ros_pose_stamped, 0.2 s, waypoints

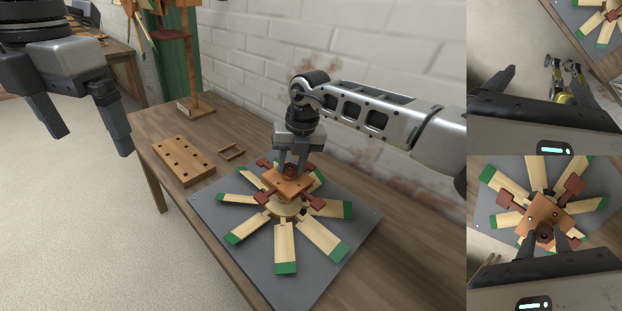R 541 24 174, 0 1 -100, 26 -96 0, 36. L 278 294 376, 0 0 -100, 0 -100 0, 110. Base. Camera 120 29 538, 73 26 -63, 34 -94 0
right_pose: {position: {x: 0.5406, y: 0.0245, z: 0.1742}, orientation: {x: -0.991, y: -0.133, z: -0.002, w: 0.002}}
right_gripper: {position: 0.0360}
left_pose: {position: {x: 0.2776, y: 0.2939, z: 0.3763}, orientation: {x: -1.000, y: 0.000, z: 0.000, w: 0.000}}
left_gripper: {position: 0.1100}
base: {forward: 0.0000, left: 0.0000, turn_left: 0.000}

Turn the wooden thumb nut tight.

right_pose: {position: {x: 0.5408, y: 0.0240, z: 0.1740}, orientation: {x: -0.995, y: -0.098, z: -0.002, w: 0.002}}
right_gripper: {position: 0.0280}
left_pose: {position: {x: 0.2775, y: 0.2936, z: 0.3762}, orientation: {x: -1.000, y: 0.000, z: 0.000, w: 0.000}}
base: {forward: -0.0003, left: 0.0000, turn_left: 0.000}
